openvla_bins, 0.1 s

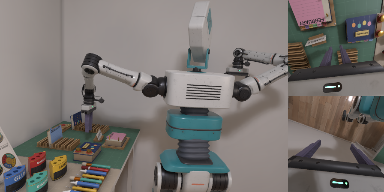R 588 -17 1376, -6 98 17, -100 -5 -8, 128. L -349 210 1325, -7 98 17, -14 16 -98, 31. Base. Camera 561, 6 -98 -17

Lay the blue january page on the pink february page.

128 128 128 128 128 128 255 116 125 122 131 126 142 62 128 128 128
